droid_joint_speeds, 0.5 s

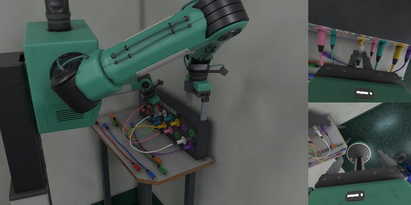R joints 124 26 -128 117 -69 59 -106, 490 -108 1220, 0 0 -100, 0 -100 0, 110. L joints -1 35 -4 108 28 -85 27, 513 420 949, 31 7 -95, 24 -97 0, 18. Torso joints 858. Base. Camera 20 -1059 1738, 28 86 -42, 95 -31 0

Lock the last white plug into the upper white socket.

[0.00, 0.00, 0.00, 0.00, 0.00, 0.00, 0.00, 0.00, 0.01, 0.00, -0.02, -0.01, -0.01, 0.00, -0.01, 1.00, 0.000, 0.000, 0.000, 0.000]
